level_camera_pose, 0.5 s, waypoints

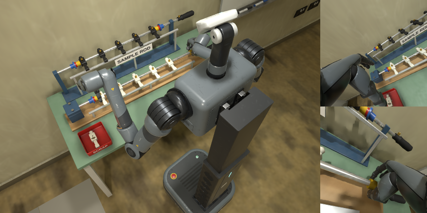R 149 1303 1235, -1 100 0, -28 0 96, 16, tips 16 24 123, 26 69 125, 6 44 64, -13 42 58. L -357 1018 728, 0 100 0, 63 0 -78, 96, tips 17 13 122, 29 -106 123, 6 -107 125, -18 -107 121. Base. Camera 1390, -4 85 53, 100 4 0
R537826559499600500472500596016t500500500i500500500m500500500r500500500 L411755432500600500563500422096t500500500i500500500m500500500r500500500 B500500500

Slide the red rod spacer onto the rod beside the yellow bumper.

R538822559499600500472500596021t501495500i500504500m500500510r500498508
